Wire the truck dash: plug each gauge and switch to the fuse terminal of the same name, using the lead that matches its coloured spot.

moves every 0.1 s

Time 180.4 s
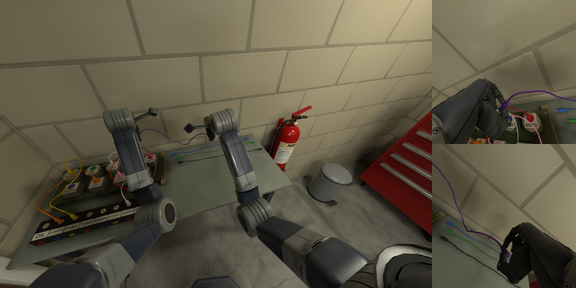C542 R493599378495597525476475594001t517534606i519557607m507545565r490542558l478541552e533612296 L413599374494597523562521425001t518466606i518443608m506456564r490458558l478458552e460609295

B463545522
Rt501503499i500496499r499501499 B461546523
B462545522
B465542521
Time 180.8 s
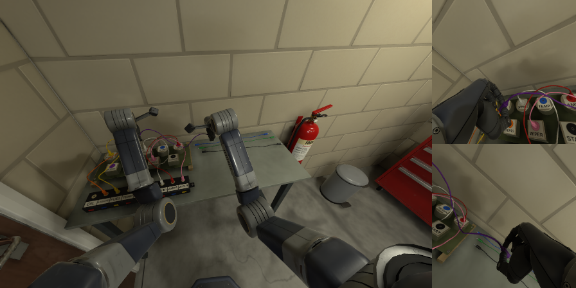C541 R494599379496597525476475594001t518534606i518557608m507545565r490542557l478541552e534612298 L414599375494597523562521425001t518466606i518443608m506456564r490458558l478458552e461609296

B470537518
B475529514
B483520510
B492510505
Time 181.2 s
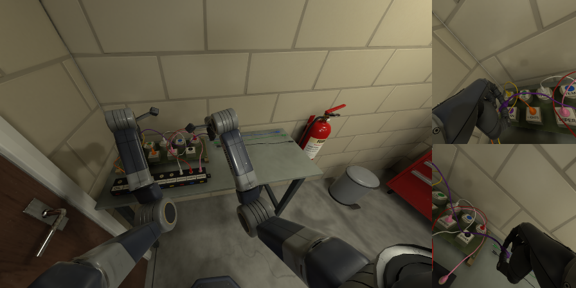C541 R495599380496597525476475594001t518534606i518557608m507545565r490542557l478541552e533612297 L414599376494597523562521425001t518466606i518443608m506456564r490458558l478458552e460609295

hold
hold
hold
hold
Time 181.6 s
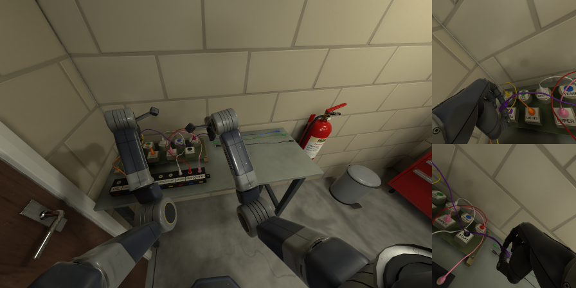C542 R494600379495597525476475594001t518534606i518557608m507545565r490542557l478541552e530612295 L414600375494597522562521425001t518466606i518443608m506456564r490458558l478458552e457609292

hold
hold
hold
hold
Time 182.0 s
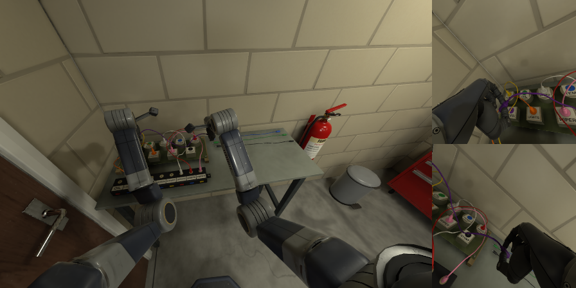C541 R494600379495597525476475594001t518534606i518557608m507545565r490542557l478541552e531612296 L414600375494597523562521425001t518466606i518443608m506456564r490458558l478458552e458609293

hold
hold
hold
hold
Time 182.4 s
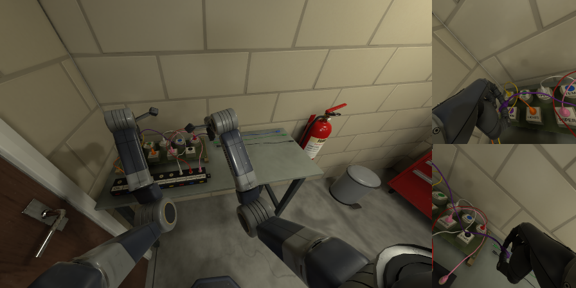C541 R494599379495597525476475594001t518534606i518557608m507545565r490542557l478541552e531612296 L414599375494597523562521425001t518466606i518443608m506456564r490458558l478458552e458609293

hold
hold
hold
R499500498500500501500 L500499499
R492500495499501504500 L497500500503499497500
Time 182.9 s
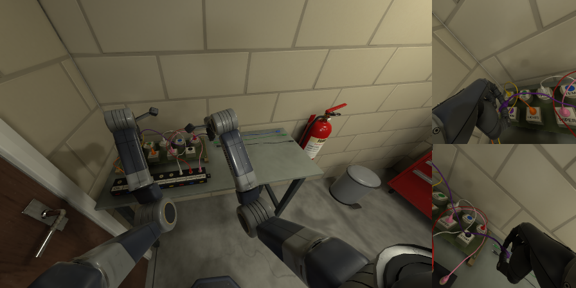C541 R493600378494597525476475594001t518534606i518557608m507545565r490542557l478541552e531612295 L413599375495597523563521425001t518466606i518443608m506456564r490458558l478458552e458609293

R483501491498502508500 L492502502506498494500
R472503486498503513500 L487505504508498490500
R462505482497504517500 L484506506511497487500
R454506479496505521500 L480506508514496485500
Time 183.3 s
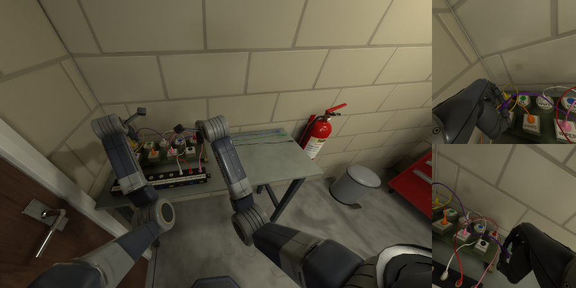C541 R478601372474594521487475596001t518534606i518557608m507545565r490542557l478541552e527615291 L408602379509592537569521431001t518466606i518443608m506456564r490458558l478458552e456610293

R448506476496506524500 L477508509515495482500
R446507475495506526500 L475510510516495481500
R445508475495506526500 L476510510517495481500
R445508475495506526500 L476510510518495480500
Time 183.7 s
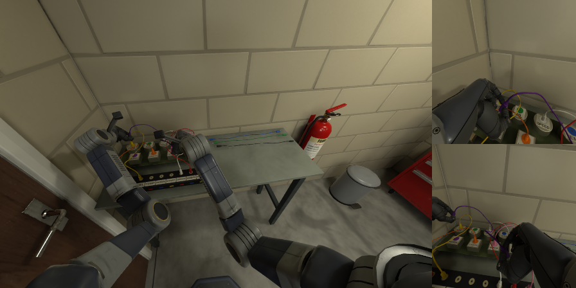C541 R452604361442579518505481598001t518534606i518557608m507545565r490542557l478541552e521619281 L398606385531574559579515441001t518466606i518443608m506456564r490458558l478458552e453611292

R446510474495506526500 L476511511518495480500
R453521477496506523500 L477516511517495481500
R462532482497505519500 L480523509515495483500
R478541489498502511500 L489532505509496490500
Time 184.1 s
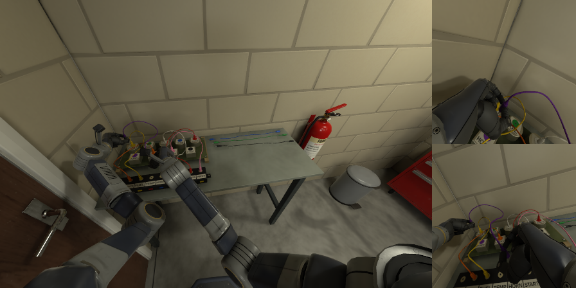C541 R432615353422559519517490598001t518534606i518557608m507545565r490542557l478541552e520624270 L388614390542548577586505449001t518466606i518443608m506456564r490458558l478458552e449613291

R494546496 L497537501504498496500
R502543499500500501500 L501534500
R502536499 L501528499
R501527499 L501522499
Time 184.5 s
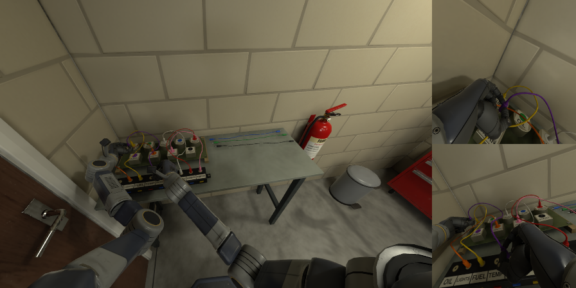C541 R431631352421558519517490598001t518534606i518557608m507545565r490542557l478541552e524628266 L388627390543545578587504450001t518466606i518443608m506456564r490458558l478458552e447617287

R501519499i501496498 L501517499
R501509499 L501507499
L502501499
R502499499
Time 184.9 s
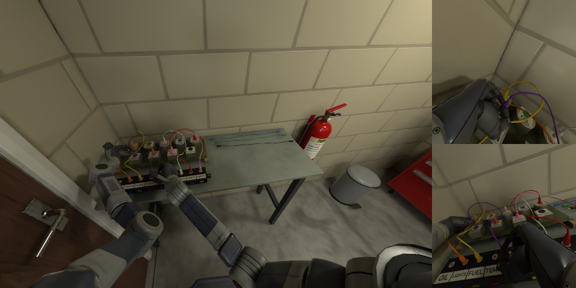C541 R431637352421558519517490598001t518534606i519556608m507545565r490542557l478541552e525628265 L388632391543546578587504450001t518466606i518443608m506456564r490458558l478458552e447618286

hold
hold
hold
hold
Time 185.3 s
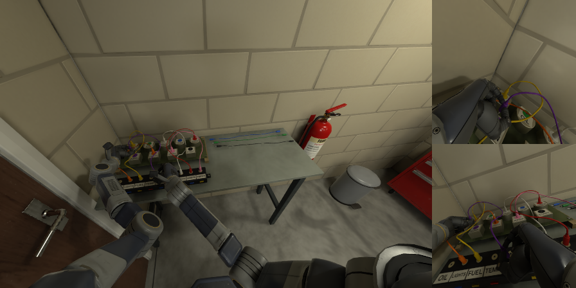C541 R431637352421558519517490598001t518534606i519556608m507545565r490542557l478541552e525628265 L388632391543546578587504450001t518466606i518443608m506456564r490458558l478458552e447618286

hold
L501498498
hold
L501498499
hold
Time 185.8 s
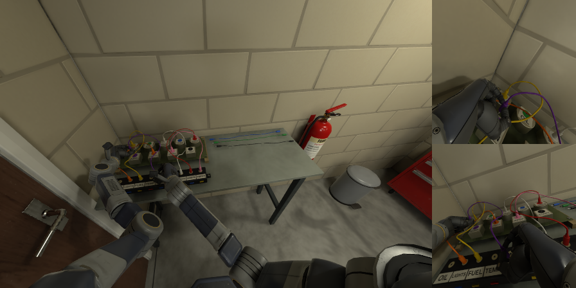C541 R431637352421558519517490598001t518534606i519556608m507545565r490542557l478541552e525628265 L388632390543546578587504450001t518466606i518443608m506456564r490458558l478458552e447618286

hold
L502502500497500502500
L503504500495500504500
L505503499
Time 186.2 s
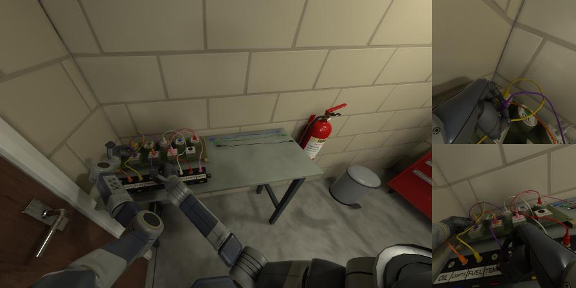C541 R431637352421558519517490598001t518534606i519556608m507545565r490542557l478541552e525628265 L388633391541551576586505450001t518466606i518443608m506456564r490458558l478458552e447618286

L507501496499500501500
L511501491e511504495
L515500487
L517499487
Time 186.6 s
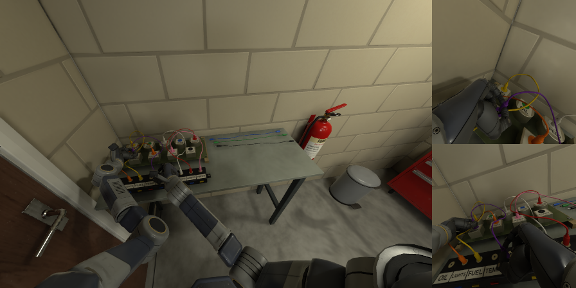C541 R431637352421558519517490598001t518534606i519556608m507545565r490542557l478541552e525628265 L393634387541551576587505450001t518466606i518443608m506456564r490458558l478458552e452620283

L516499488
L513499491
L509499494
L503499498
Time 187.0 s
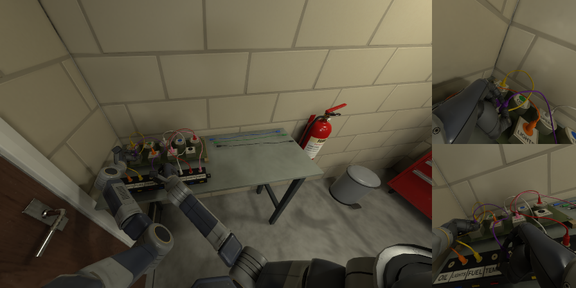C541 R431637353421558519517490598001t518534606i519556608m507545565r490542557l478541552e525628265 L398634384541551576586505450001t518466606i518443608m506456564r490458558l478458552e455623278

L497499502
L491498506
L488498509
L488499509
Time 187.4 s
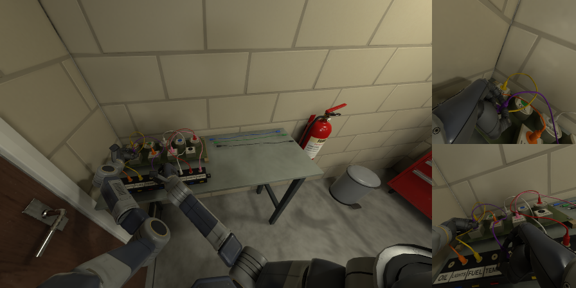C541 R431637353421558519517490598001t518534606i519556608m507545565r490542557l478541552e525628265 L393634387541551576586505450001t518466606i518443608m506456564r490458558l478458552e453621282

L490499507
L495498503
hold
hold
hold
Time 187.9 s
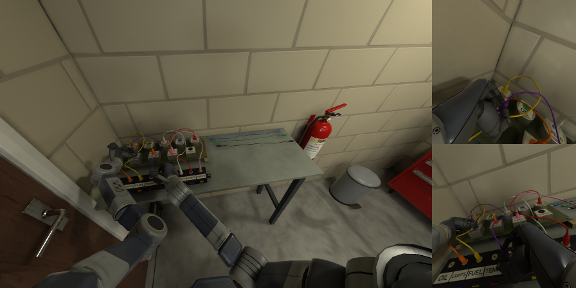C541 R431637352421558519517490598001t518534606i519556608m507545565r490542557l478541552e525628265 L391634389541551576586505450001t518466606i518443608m506456564r490458558l478458552e450619284

hold
R501502501
R501505502 L501500499
R500504505 L501501499
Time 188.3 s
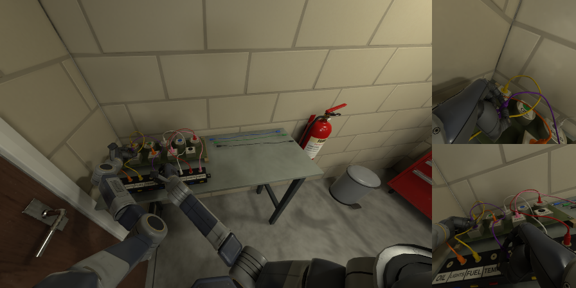C541 R431639353421558519517490598001t518534606i519556608m507545565r490542557l478541552e525628265 L391634389541551576586505450001t518466606i518443608m506456564r490458558l478458552e450619284

R500501507 L501502499
R500500508 L501503499
R500500508 L501502499
R500499506 L500501498
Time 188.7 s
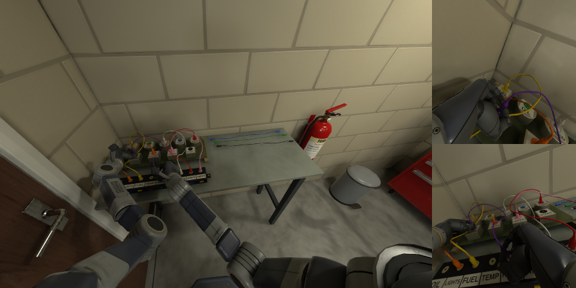C541 R431639357421558519517490598001t518534606i519556608m507545565r490542557l478541552e523627267 L391635389541551576586505450001t518466606i518443608m506456564r490458558l478458552e450619284

R500499504500501500500 L500501497
L500501497499500499500
R500500499
R501501499 L501500499500500500500
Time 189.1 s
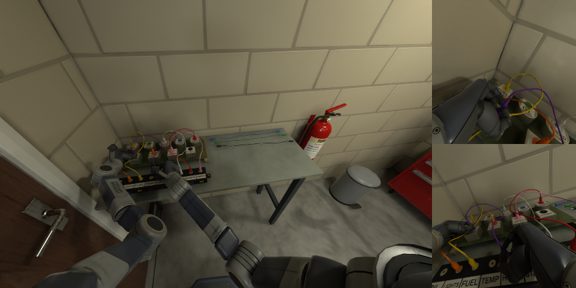C541 R430639358421558520517490598001t518534606i519556608m507545565r490542557l478541552e522626268 L391636388541551575587504450001t518466606i518443608m506456564r490458558l478458552e450619284

R501501499
R501502499
R501503499
R503502499
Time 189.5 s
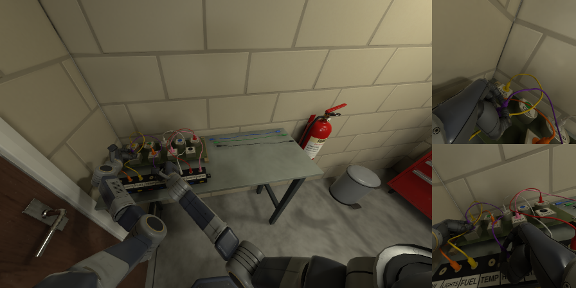C541 R430640358421558520517490598001t518534606i519556608m507545565r490542557l478541552e523626268 L391636388541551575586504450001t518466606i518443608m506456564r490458558l478458552e450619284

R505501499
R506501499
R505500499
R503500499t499502499i500497498r500500501l501500501
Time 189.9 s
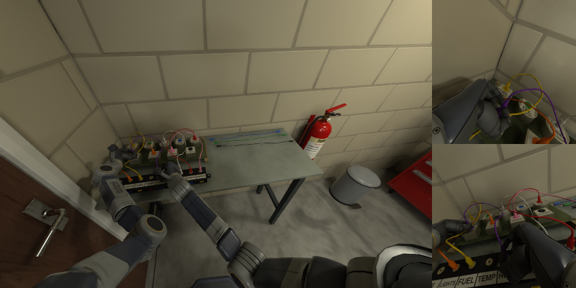C541 R432641358421558520517490598001t519534607i519556608m507545565r490542557l478541552e524627268 L391636388541551575586504450001t518466606i518443608m506456564r490458558l478458552e450619284

Rm500499502r500500502l501499502
Rr500499502
Rm500499502r500499502
Rm500500502l500500501
hold
Rt499503499l500500501 Lt500495498i501505498
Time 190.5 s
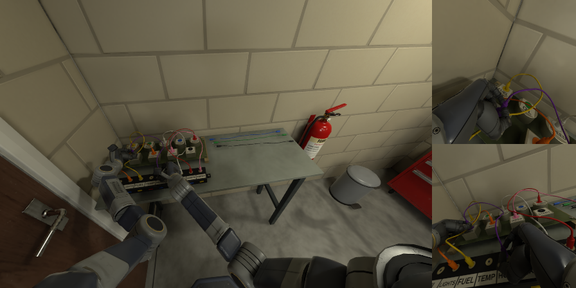C541 R432641358421558520517490598001t518534607i519557607m507544568r490541560l478541554e524627268 L391636388541551575586504450001t518466606i518443608m506456564r490458558l478458552e450619284

R501500499499500499500t499505498i501494497m500500499r500500499l501500500 L501500499t500490495i502509495m500500501
R501501499499500497500t500508496i502492495m500501498r500501498l500500498 L501501499499500501500t501486493i503513493m501500500
R501502499500500497500t500510495i502490495m500500497r500501497 L501502499498500501500i503513492m500500499r500499499
R501503499500500497500t500512494i502489494m500500497l500501498 L501502499498500501500m500499498l500500499
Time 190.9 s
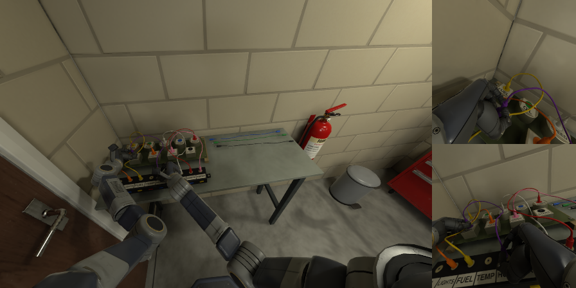C541 R432641358423561519517491598001t518534607i519556607m507544565r490542558l478541553e523627268 L390636388541553575586504450001t518465606i518443608m506456564r490458557l478458552e450619284

R501503500499500496500t500513493i502488493m500500497r500501498l500501498 L501503499
R501502500499500496500t500515492i502487492m500501498 L502504499498500501500t501486492r499499499
R501502499500500497500i503487492 L501504499
R501503499500500497500 L501502499499500501500
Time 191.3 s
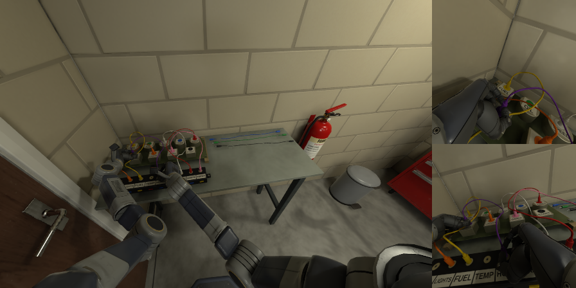C541 R432642358426565519517491598001t519534607i520556607m507545563r490543556l478542551e522626269 L390637388540555574587504450001t518465606i518443608m506455563r490457556l478458551e450619284

L501502499499500501500
L501502499
hold
hold
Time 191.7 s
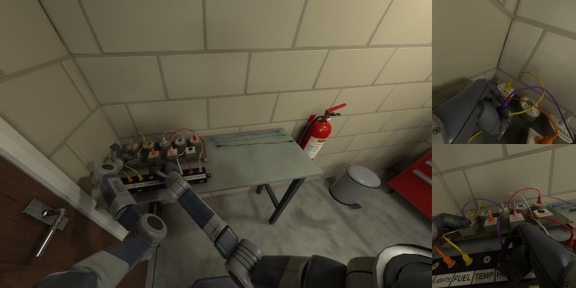C541 R432642358427566519517491598001t518534607i519556607m507545563r490543556l478542551e522626269 L390637388539555573586505450001t519465606i518443608m506455563r489457556l478458551e450619284

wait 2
R501501499t500508496i501493496 L501500499t500487493i502512493m500500501
R501498499500500500500t499500500i500499500 L501498499t500493497i501505497m500501505r501502503l501501503
R500494499498500502500t500498500i500501500 L500494499499500500500t499501499i499497499m500500507r500502507l501503505
R500490499496500504500t500497500i500503500 L500489499497500501500t499503501i495493500m500502508r500502508l500502504
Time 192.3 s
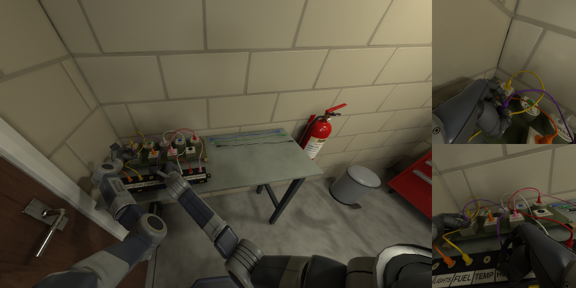C541 R432642358427565518517492598002t518533607i519557608m507545563r490543556l478542551e522626269 L391637388540556572586504450001t518465606i520443608m506456567r490459559l478460554e450619284

R500487499495500504500t501496500i500504500 L500486500496500501500t499504501i498494500m500501507l500501503
R501488498495500503500m500500501 L501487499496500501500i498496501r500501503
R501493498497500502500t499500500i499503500m500499505r500498504l500500503 L502489499495500500500i499499500r500500502l501500502
Rt499502499i499502500m500498507r500499504l500499504 L502490500496500500500
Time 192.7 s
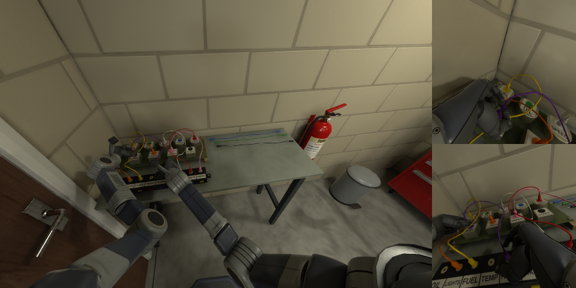C541 R432637357424563514517499599008t519529607i518560608m507545563r490543556l478542551e521625270 L390633388539561569586502450007t518469607i518437608m506457574r490460565l478461557e450616287

Rm500498508r500497504l501498506 L501494500t500500499r500500501l501500502
Ri500501500m499500506r500499505l501499503 L501497499499500500500
Rm499501504r500499505 Ll500500502
Rm500501502r500501503l500500502 Ll500500501
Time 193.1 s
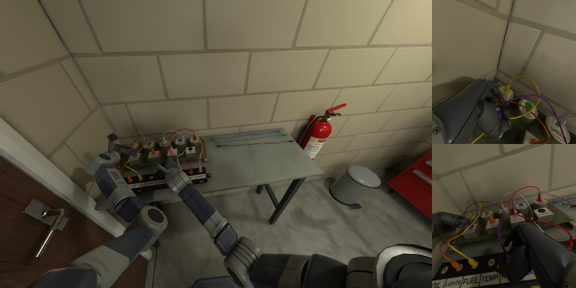C541 R432637357423563514517500598006t518531606i518562608m506543573r490540564l478540557e521625270 L390631388539563567587500450007t518469606i518437608m506457574r490460566l479461559e450615288

Rr500500502
Rm500500501
Rt500504500i501496500r500500501l501499502 Lt500496500i500504500
Rt500505500i501495500 Li501505500
L502498499t500496500
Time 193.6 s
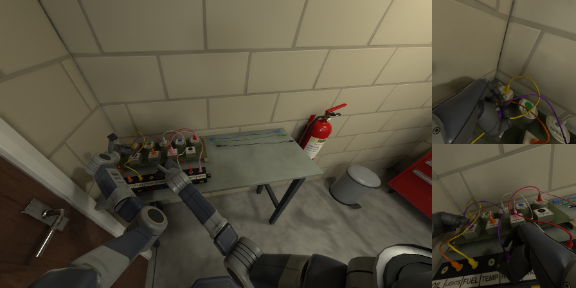C541 R432637357423563514517500598002t518534606i519560608m506543574r490540566l479539560e521625270 L390631388539563567587500450003t518466606i518440608m506457574r490460566l478461559e450615288

Ri500495500 Li501505500
R501500500i500495500 L501499500t500498500i500505500
Rt500501500i500495500 L501500500i500505500
R501500499t500502500i501495500 L501500499t500498500i500505500
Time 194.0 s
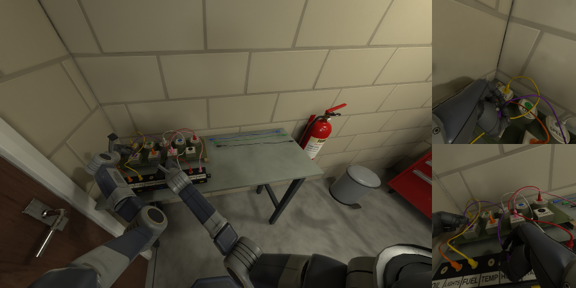C541 R432638358423563514517500598000t518536606i519554608m506543574r490540566l479539560e521625270 L391631388539563567586500450000t518464606i519445608m506457574r490460566l478461559e450615288

R501502499t500503500i501495499 L501502498t500497500i501505499
R501504499t499500500i501495499 L501504498i501505499
R502507499t500501499i500498499 L501508498t500501500i500501500
R502511499t500505498i500495497m500500499r500500499l500500499 L501511499t500497498i501504498m500500499r500500499l500500499
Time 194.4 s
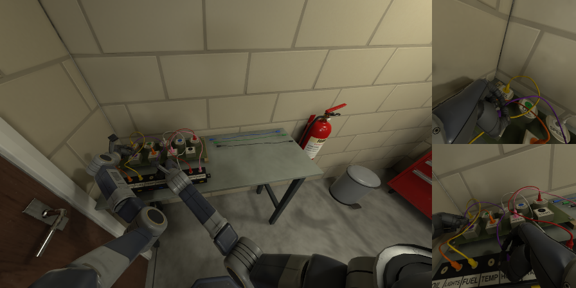C541 R432638358423562514517499599000t518536607i520552608m506543574r490540566l479539560e521625270 L390632388539562568587500450000t518463606i519448608m506457574r490460566l478461559e450616288

R502514499t500508496i501493495m500500497r500500497l500500497 L501514499t500494497i501506496m500500497r500500497l501500497
R501516499t500509496i502492495l501500497 L501516499499500500500t499492497i501508495
R501518499m500500497r500500497 L501518499m500500497r500500497l501499497
R501517499m500500497r500500497l501501497 L500518499m500500497r500500497l501499497
